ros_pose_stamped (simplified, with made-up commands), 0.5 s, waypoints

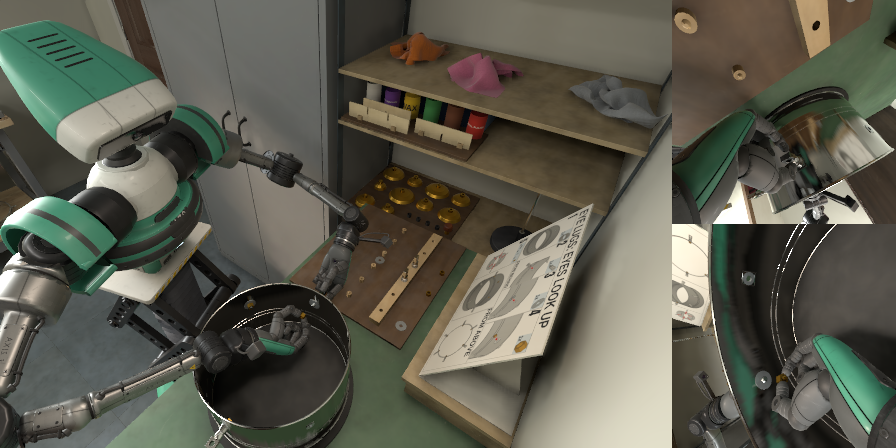R 435 -67 105, 20 98 -1, 58 -12 -80, 3, tips 18 34 106, 18 57 108, 6 45 63, -10 43 56, -22 42 51. L 461 3 106, -17 -97 19, 3 19 98, 8, tips 16 -31 123, 16 -64 124, 6 -43 73, -10 -40 65, -21 -39 59. Base. Camera 652 -504 833, -22 70 -68, 95 30 0
right_pose: {position: {x: 0.4348, y: -0.0671, z: 0.1053}, orientation: {x: -0.692, y: -0.154, z: -0.287, w: 0.644}}
right_gripper: {position: 0.0026}
right_thumb: {thumb_x: 0.0176, thumb_y: 0.0336, thumb_z: 0.1063}
right_index: {index_x: 0.0184, index_y: 0.0571, index_z: 0.1083}
right_middle: {middle_x: 0.0063, middle_y: 0.0453, middle_z: 0.0628}
right_ring: {ring_x: -0.0104, ring_y: 0.0430, ring_z: 0.0557}
right_little: {little_x: -0.0220, little_y: 0.0420, little_z: 0.0505}
left_pose: {position: {x: 0.4614, y: 0.0028, z: 0.1063}, orientation: {x: 0.632, y: -0.058, z: -0.064, w: 0.770}}
left_gripper: {position: 0.0077}
left_thumb: {thumb_x: 0.0155, thumb_y: -0.0307, thumb_z: 0.1234}
left_index: {index_x: 0.0158, index_y: -0.0635, index_z: 0.1242}
left_middle: {middle_x: 0.0062, middle_y: -0.0431, middle_z: 0.0730}
left_ring: {ring_x: -0.0096, ring_y: -0.0400, ring_z: 0.0653}
left_little: {little_x: -0.0212, little_y: -0.0389, little_z: 0.0586}
base: {forward: 0.0000, left: 0.0000, turn_left: 0.000}

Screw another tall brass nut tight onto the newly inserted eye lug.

right_pose: {position: {x: 0.4347, y: -0.0671, z: 0.1053}, orientation: {x: -0.693, y: -0.155, z: -0.286, w: 0.644}}
right_gripper: {position: 0.0000}
right_thumb: {thumb_x: 0.0176, thumb_y: 0.0377, thumb_z: 0.1043}
right_index: {index_x: 0.0204, index_y: 0.0501, index_z: 0.1033}
right_middle: {middle_x: 0.0063, middle_y: 0.0446, middle_z: 0.0625}
right_ring: {ring_x: -0.0106, ring_y: 0.0433, ring_z: 0.0556}
right_little: {little_x: -0.0209, little_y: 0.0402, little_z: 0.0520}
left_pose: {position: {x: 0.4614, y: 0.0030, z: 0.1064}, orientation: {x: 0.638, y: -0.057, z: -0.066, w: 0.765}}
left_gripper: {position: 0.0033}
left_thumb: {thumb_x: 0.0149, thumb_y: -0.0351, thumb_z: 0.1241}
left_index: {index_x: 0.0151, index_y: -0.0611, index_z: 0.1251}
left_middle: {middle_x: 0.0066, middle_y: -0.0433, middle_z: 0.0734}
left_ring: {ring_x: -0.0100, ring_y: -0.0407, ring_z: 0.0653}
left_little: {little_x: -0.0207, little_y: -0.0387, little_z: 0.0588}
base: {forward: 0.0000, left: 0.0000, turn_left: -0.001}
